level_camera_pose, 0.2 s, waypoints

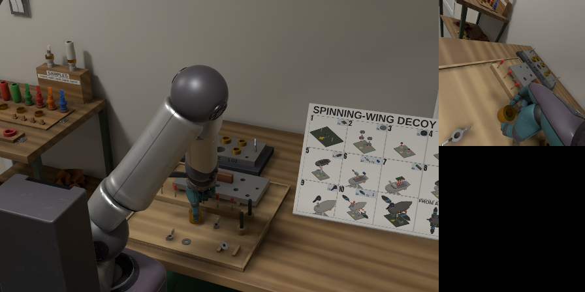R -74 899 1242, 0 100 0, -8 0 100, 25, tips 16 19 125, 15 73 126, 6 44 74, -10 40 66, -21 39 59. Base. Camera 943, -1 49 87, 100 1 0
R482725560500600500492500600025t500500500i500500500m500500500r500500500l500500500 B500500500

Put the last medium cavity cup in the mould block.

R482725560500600500492500600018t499504500i500494500
